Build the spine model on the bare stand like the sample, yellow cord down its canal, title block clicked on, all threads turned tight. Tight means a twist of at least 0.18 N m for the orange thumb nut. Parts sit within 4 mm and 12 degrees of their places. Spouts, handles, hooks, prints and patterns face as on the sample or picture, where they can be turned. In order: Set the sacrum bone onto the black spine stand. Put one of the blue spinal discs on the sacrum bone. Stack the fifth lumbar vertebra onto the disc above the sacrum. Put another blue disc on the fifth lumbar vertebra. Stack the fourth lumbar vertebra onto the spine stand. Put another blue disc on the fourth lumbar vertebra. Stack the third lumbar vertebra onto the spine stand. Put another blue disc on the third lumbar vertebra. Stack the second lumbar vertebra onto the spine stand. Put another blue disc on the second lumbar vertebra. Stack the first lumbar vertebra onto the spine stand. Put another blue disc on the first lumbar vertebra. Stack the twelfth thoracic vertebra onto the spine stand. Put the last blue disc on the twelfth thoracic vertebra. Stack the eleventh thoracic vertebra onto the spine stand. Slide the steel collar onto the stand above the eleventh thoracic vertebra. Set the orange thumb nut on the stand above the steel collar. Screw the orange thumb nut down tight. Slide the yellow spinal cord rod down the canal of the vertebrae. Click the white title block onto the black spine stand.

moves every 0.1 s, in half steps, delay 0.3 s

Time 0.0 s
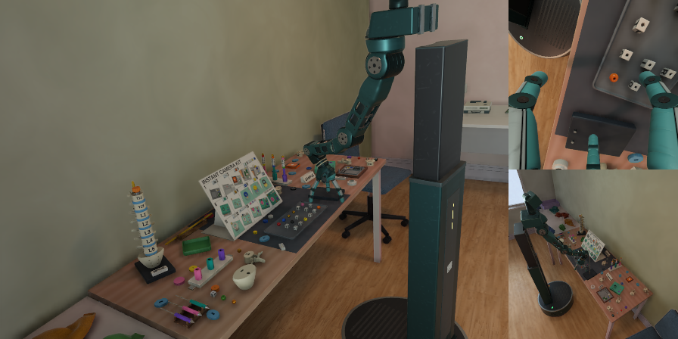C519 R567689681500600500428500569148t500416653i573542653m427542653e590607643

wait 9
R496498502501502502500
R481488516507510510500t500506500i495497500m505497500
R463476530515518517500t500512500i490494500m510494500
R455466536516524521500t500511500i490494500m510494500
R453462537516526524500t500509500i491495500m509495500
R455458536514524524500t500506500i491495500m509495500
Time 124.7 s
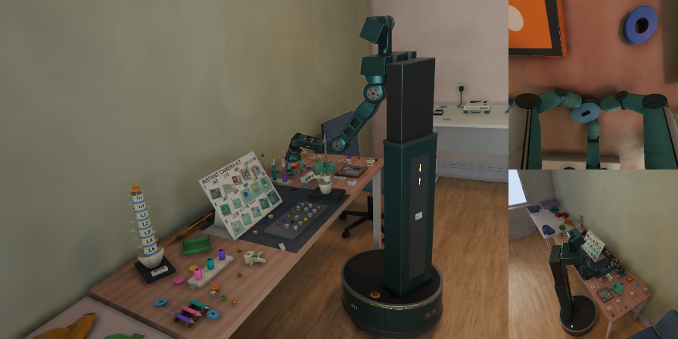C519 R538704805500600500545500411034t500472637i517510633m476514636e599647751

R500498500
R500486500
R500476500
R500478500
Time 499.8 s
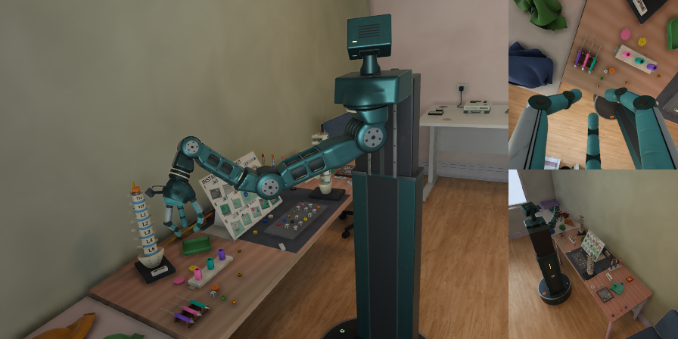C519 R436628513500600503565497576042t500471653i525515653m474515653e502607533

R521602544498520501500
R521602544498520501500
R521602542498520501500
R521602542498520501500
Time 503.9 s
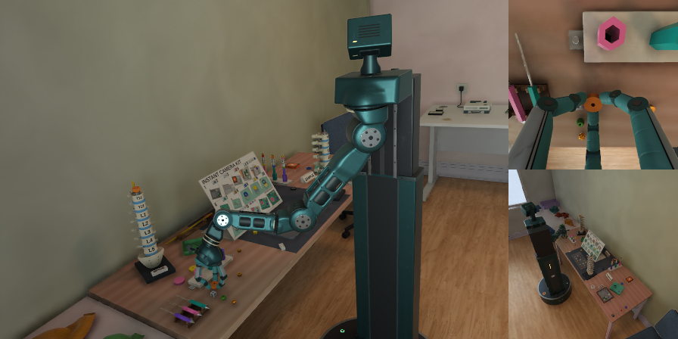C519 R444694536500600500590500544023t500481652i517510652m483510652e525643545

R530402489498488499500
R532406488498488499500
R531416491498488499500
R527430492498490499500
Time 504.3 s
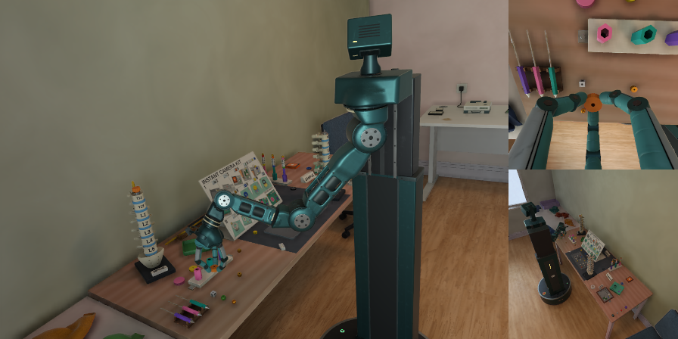C519 R447675534499600498588501548023t500481652i517510652m483510652e525642545

R515458495
hold
hold
hold
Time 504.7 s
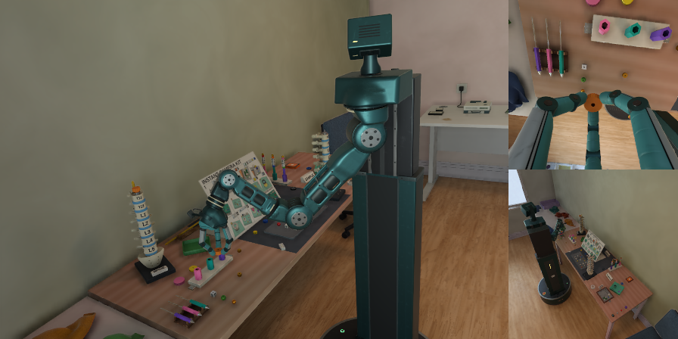C519 R453659533499600497584502555023t500481652i517510652m483510652e522640545

hold
hold
R500494500
R500484500e500486500
R500472500e502472499
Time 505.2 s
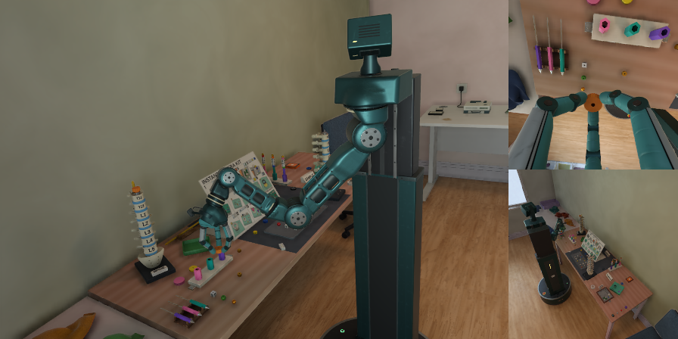C519 R454658532500600497584502555023t500481652i517510652m483510652e522640545

R500462500e502460499
R502456499i489492495m512492494e500456500
R500446500i489492495m512492494e496452499
R500448500t500511495i489492494m512492494e496454499
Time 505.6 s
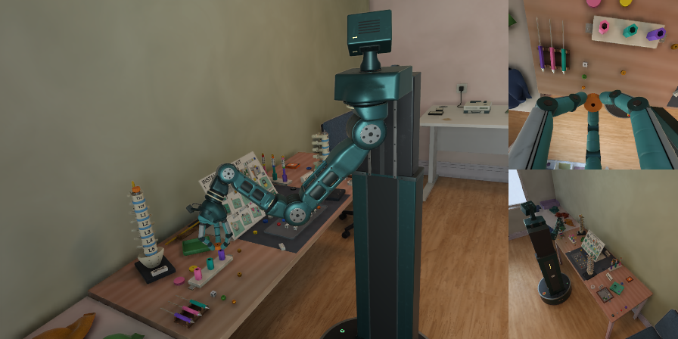C519 R453654532500600497584502555023t500481652i517510652m483510652e522637545

R500454500i489492494m512492494e498456501
R500456500i489492494m512492494e500456500
R500456500i490492494m512492494e500456500
R500458500i490492494m512492494e502458499
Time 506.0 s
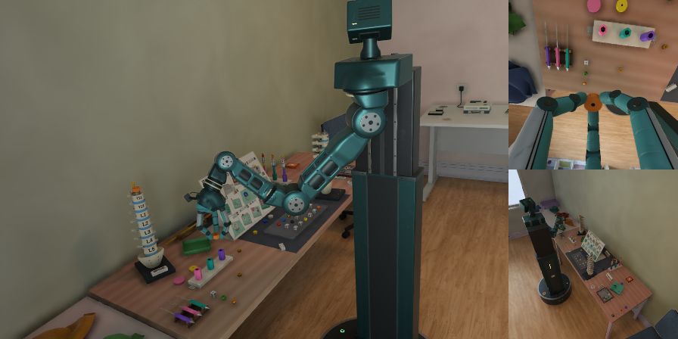C519 R454644532500600497584502555023t500481652i517510652m483510652e521627545

R500458500i490492494m512492494e502458499
R500456500i490492495m512492494e500456500
R500456500i490492495m511492494e500456500
R500458500i490492495m511492494e502458499
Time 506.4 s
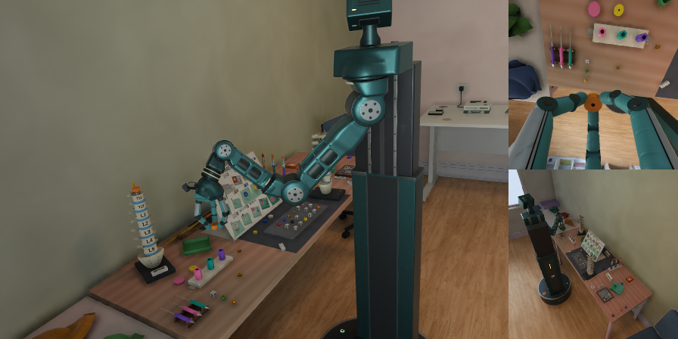C519 R453635532500600497584502555023t500481652i517510652m483510652e521618545

R502458499i490492494m511492494e502458499
R502456499i490492494m511491494e500458500
R500456500i490492494m511491494e500458500
R500460500i490492495m511491494e500458500
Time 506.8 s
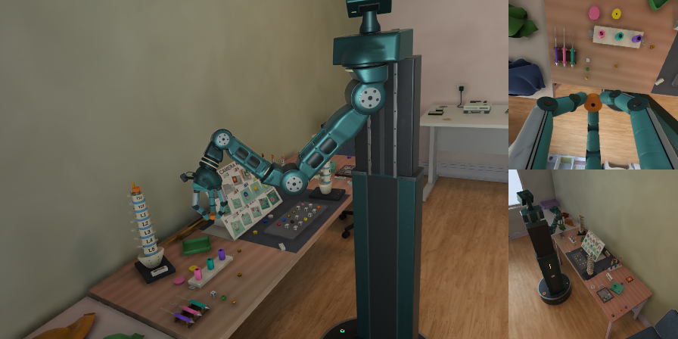C519 R453626532500600497584502555023t500481652i517510652m483510652e521609545

R500458500i490492495m511491494e502458499
R500458500i490492495m511491494e500458500
R500458500i490492495m511491494e500458500
R500460500i490492495m511491494e502458499
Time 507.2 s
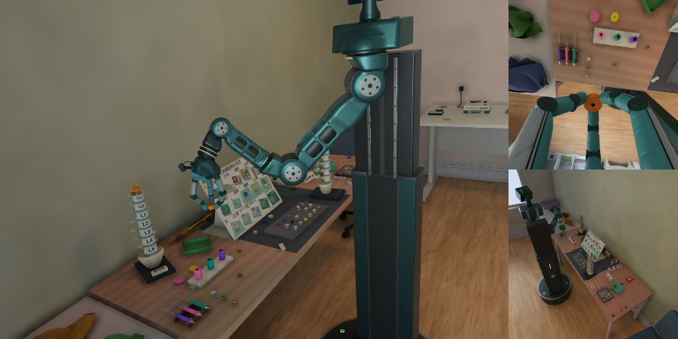C519 R454617532500600497584502555023t500481652i517510652m483510652e521600545

R500466500i490491494m511491494e504460501
R500474500i490491494m511491494e506468500
R500486500i490491494m511491494
Ri490491495m511491494
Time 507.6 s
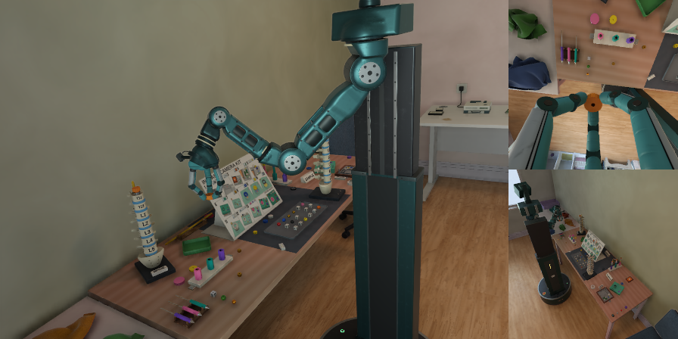C519 R453608532500600497584502555023t500481652i517510652m483510652e521592545

Ri490491495m511491494
Ri490491495m511491494
Ri490491494m511491494
Ri490491494m511491494
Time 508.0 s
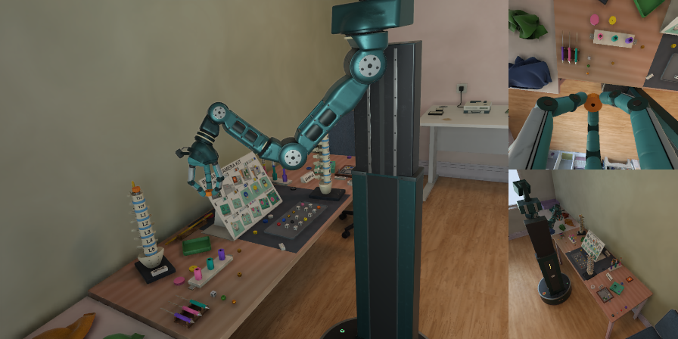C519 R454606532500600497584502555023t500481652i517510652m483510652e522587545

Ri490491494m511491494 B499500498
Ri490491495m511491494 B496500491
Ri490491495m511491494 B491500482
Ri490491495m511491494 B486500471
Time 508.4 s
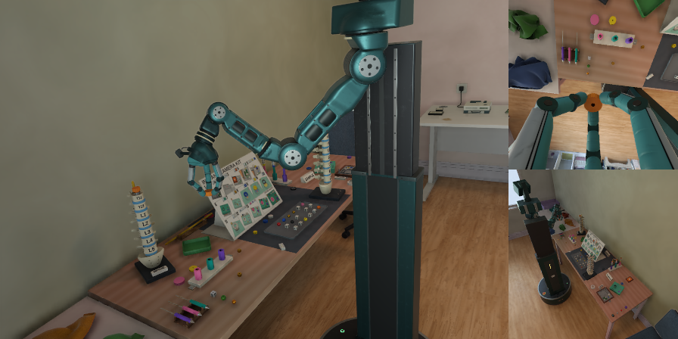C519 R453606532500600497584502555023t500481652i517510652m483510652e522587545

R502498508i490491494m511491494 B481501462
Ri490491494m511491494 B477501453
Ri490491494m511491494 B472501446
Ri490491494m511491494 B469502439
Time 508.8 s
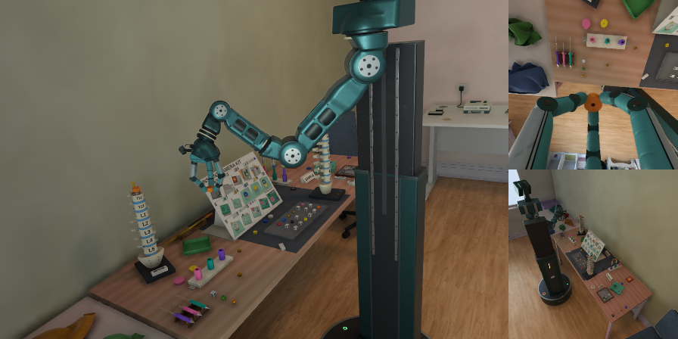C519 R454606543500600497587502550023t500481652i517510652m483510652e523587551

R503498501i490491494m511491494 B466502431
Ri491491495m511491494 B463503427
Ri491491495m511491494 B460503423
Ri491491495m511491494 B459503418
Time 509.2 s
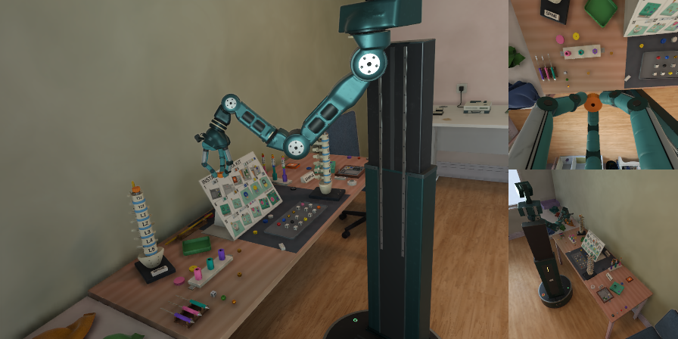C519 R461606576499600497594502535023t500481652i517510652m483510652e529587570

Ri491491494m511491494 B458503417
Ri491491494m511491494 B457504415
Ri491491494m511491494 B457504415
R501498499i491491495m511491494 B458504417
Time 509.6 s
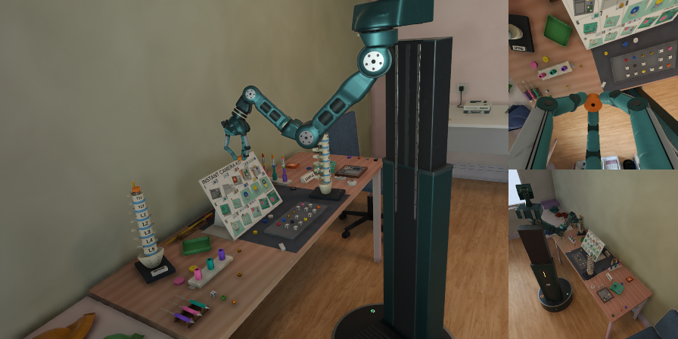C519 R479606618499600497599502513023t500481652i517510652m483510652e543587596

Ri491491495m511491494 B459503421
Ri491491495m511491494 B461503423
Ri491491495m511491494 B463503427
Ri491491495m511491494 B466503432
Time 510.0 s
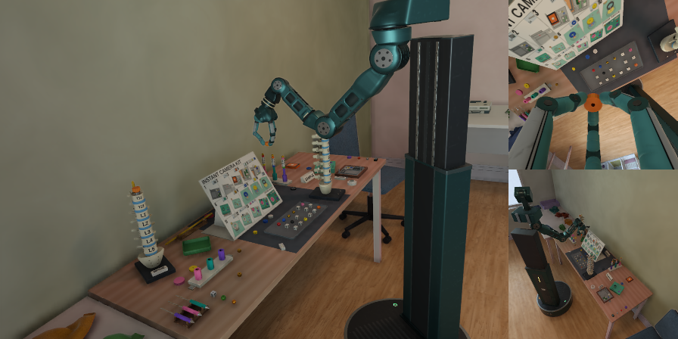C519 R508606658498600497599502488023t500481652i517510651m483510652e565587620

Ri491491495m511491494 B469502441
Ri491491495m511491494 B473502448
R495500496i491491495m511491494 B477502456
Ri491491495m511491494 B482501464
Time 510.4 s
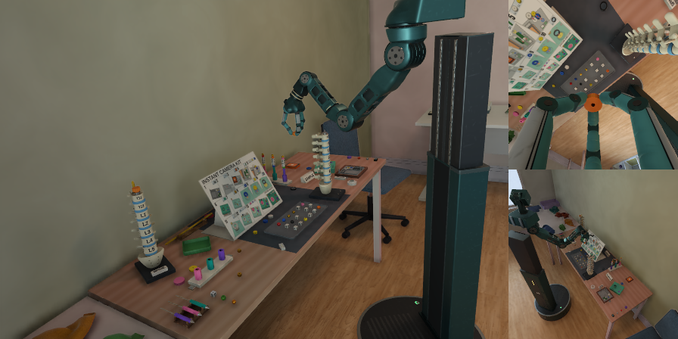C519 R540606685497600498595502468023t500481652i517510651m483510652e588587637

Ri491491495m511491494 B487501474
Ri491491495m510491494 B492501482
Ri491491495m510491494 B496501490
R495502497i491491495m510491494
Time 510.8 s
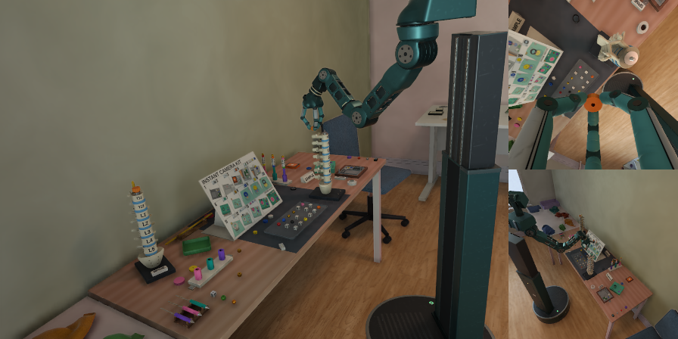C519 R560606696497600498590502457023t500481652i517510651m483510652e605587644

Ri491491495m510491494
R498500500i491491495m510491494
Ri491491495m510491494
Ri491491495m510491494
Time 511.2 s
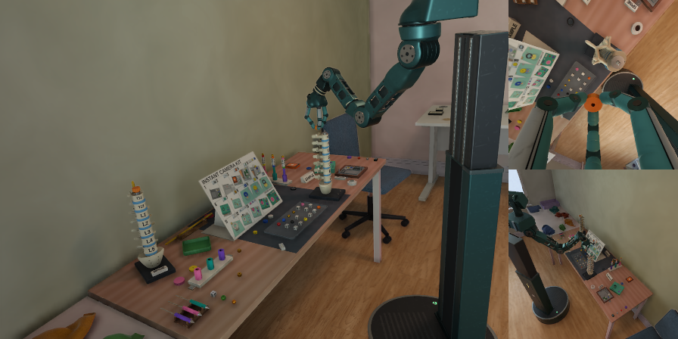C519 R564606698497600498589502455023t500481652i517510651m483510652e608587645

Ri491491495m510491494
Ri491491495m510491494
Ri491491495m510491494
Ri491491495m510491494
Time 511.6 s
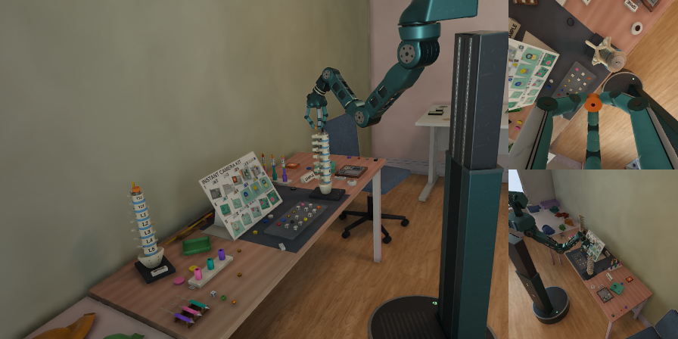C519 R564606698497600498589502455023t500481652i517510651m483510652e608587645

Ri491491495m510491494
R513500507500504500500i491491495m510491494 B500500500
R535500525500510500500i491491495m510491494
R553500537500514500500t500512494i491491495m510491494
R558500540500514500500i491491495m510491494
R546500531500512500500t500511495i491491495m510491494
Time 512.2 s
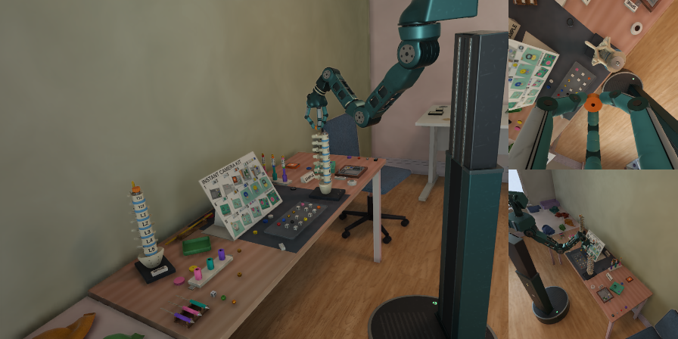C519 R565606699497600499589502454023t500481652i517510651m483510652e609587646

R525500516i491490495m510491494
Ri491490495m510491494
R499498498500500498500i491490495m510491494
Ri491490495m510491494
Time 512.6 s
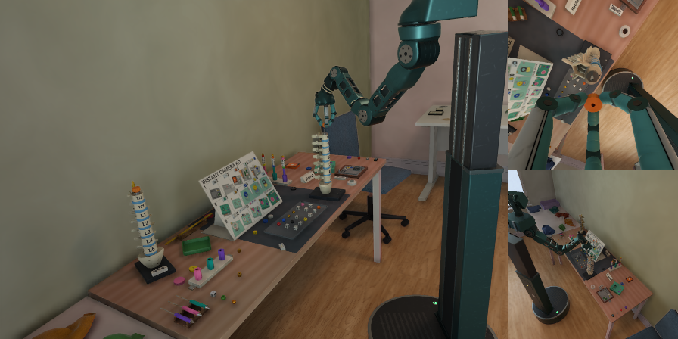C519 R575606706497600499584502446023t500481652i517510652m483510652e614587649

Ri491490495m510491494
R498502510t500507497i495493497m506493497
R490504524502500499500i495493497m506493497
R486508532503500497500t500509496i495493497m506493497
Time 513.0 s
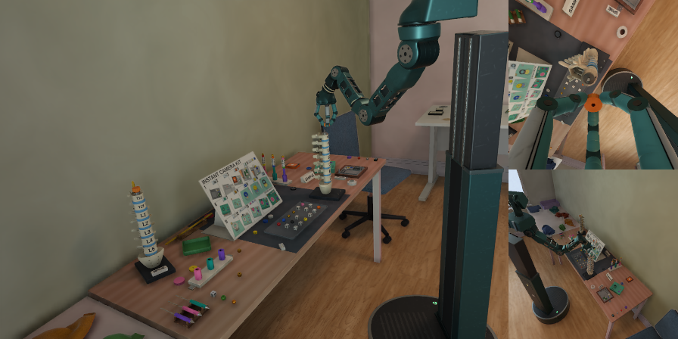C519 R576606707498600499583501445023t500481652i517510652m483510652e614587649

R487514528501500496500i495493497m506493496
R494516517i495493497m506493496
R496512507i495493497m506493496
R500508500502500500500i495493497m506493496
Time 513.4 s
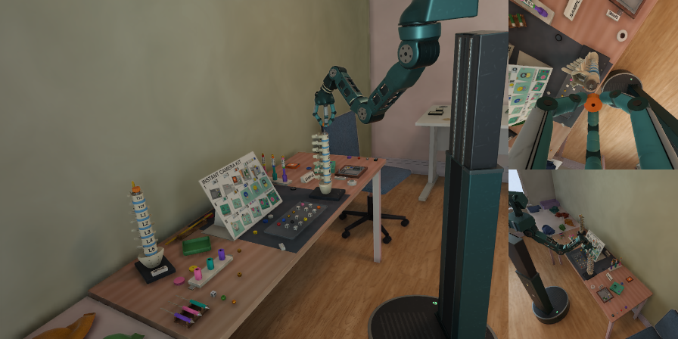C519 R575606710498600500583501445023t500481652i518510652m483510652e613585651

R500508498i495493497m506493496
R500510498i495493497m506493497
R500510500i495493497m506493497
R500508500i495493497m506493497
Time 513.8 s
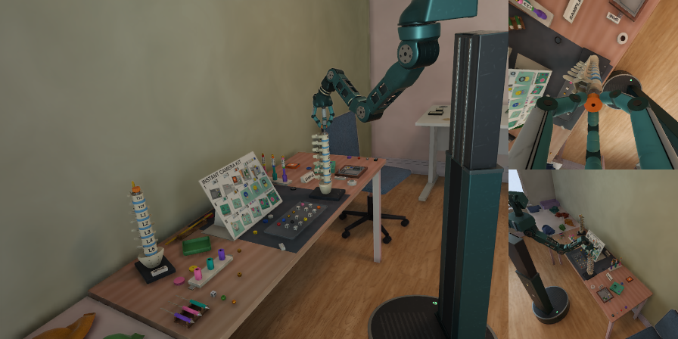C519 R573609713500600500583500445023t500481652i518510652m483510652e612584651

R500506500i495493497m507493496
R500504500i495493497m507493496
Ri495493497m507493496
Ri495493497m507493496
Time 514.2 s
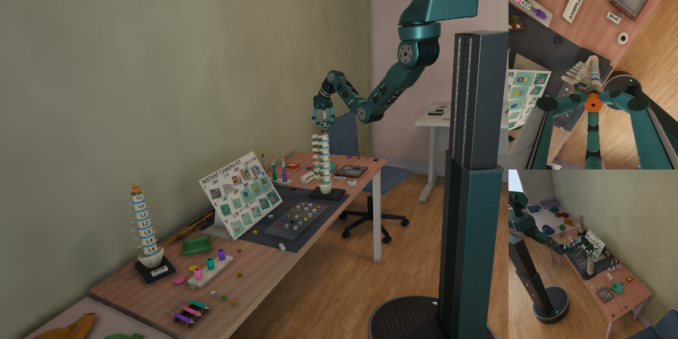C519 R574611713500600500583500445023t500481652i518510652m483510652e613585650

Ri495493497m507493496
Ri495493497m507493496
R500502500i495493497m507493496
R500504500i495493497m507493497
R500506498i495493497m507493497
R500506498500500498500i495493497m507493496
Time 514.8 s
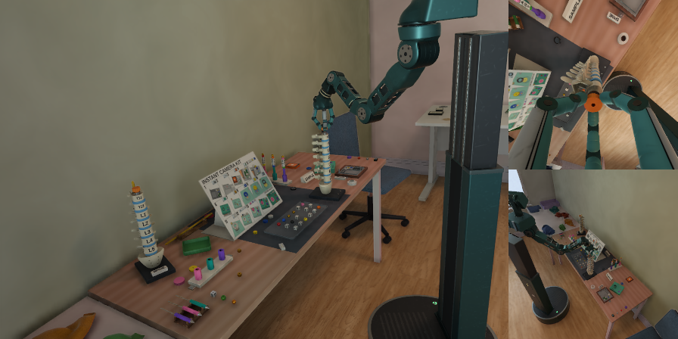C519 R574612713500600500583500445023t500481652i518510652m483510652e613585650

Ri495493497m507493496
R500502500i495493497m507493496
Ri495493497m507493496
Ri495493497m507493496
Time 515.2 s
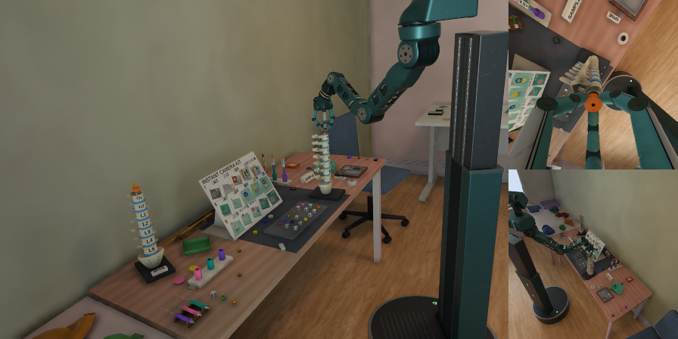C519 R574613713500600500583500445023t500481652i518510652m483510652e613585650

R500500500i495493497m507493496
Rt500505498i497496498m504496498
Rt500501500i500499500m501500500
R502498500t500499500i501500500m499500500
Rt500498500i501501500m499501500
